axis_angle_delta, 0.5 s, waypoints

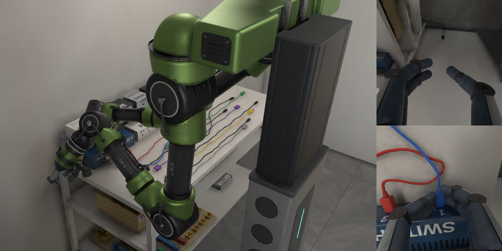R 625 -50 813, -3 8 -100, -3 100 8, 7, tips 0 -13 144, 12 9 146, -12 14 146. L 492 276 972, 43 -1 -90, 1 100 0, 24, tips 0 21 145, 12 -20 147, -12 -20 147. Base. Camera -380 852 1764, 49 -70 -51, -81 -59 3

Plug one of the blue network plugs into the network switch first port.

right position: 0.2 0.0 0.0; rotation: -0.17 0.94 0.30 0.6; gripper: 0.0; thumb: 0.0 1.8 -0.8; index: 0.0 -1.4 -0.6; middle: 0.0 -1.7 -0.6
left position: 0.0 0.0 0.0; rotation: 0.40 0.91 -0.09 0.1; gripper: 2.4; thumb: 0.0 0.0 0.0; index: 0.0 0.0 0.0; middle: 0.0 0.0 0.0
